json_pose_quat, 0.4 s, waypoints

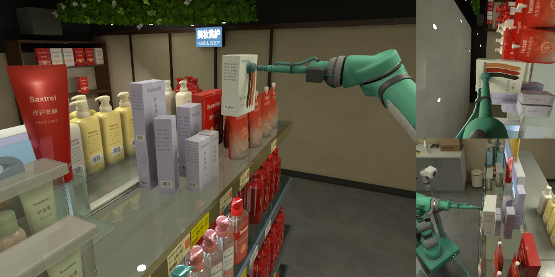R 584 129 1601, 77 63 1, 15 -16 -98, 0. Camera -137 479 1652, 91 -29 -30, -31 -95 -1
{"arm": {"position": [0.584, 0.129, 1.601], "rotation": [0.606, -0.664, 0.229, -0.373], "gripper": 0.000}}

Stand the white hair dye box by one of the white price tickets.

{"arm": {"position": [0.573, 0.132, 1.485], "rotation": [0.614, -0.673, 0.209, -0.356]}}
